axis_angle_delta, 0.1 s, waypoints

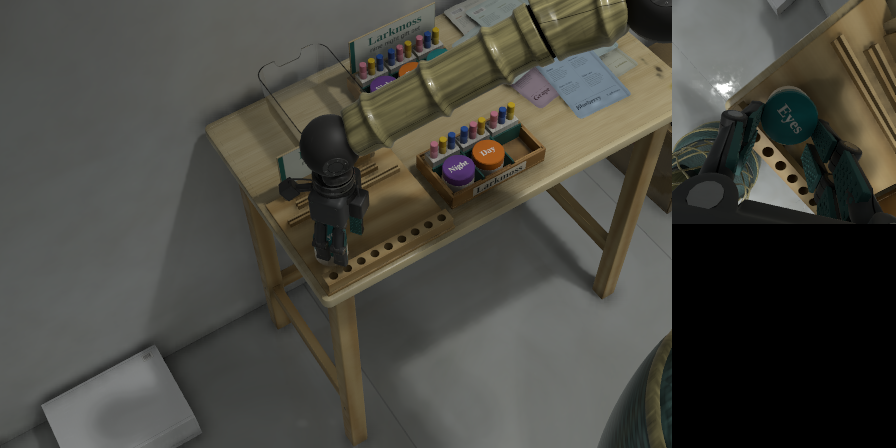R 650 281 62, 0 0 -100, 72 -69 0, 54. Camera -190 521 1324, 56 -16 -81, -35 -93 -6

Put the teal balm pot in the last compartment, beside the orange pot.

position: 0.0 0.0 0.7; rotation: -0.18 0.53 -0.83 0.4; gripper: 4.6
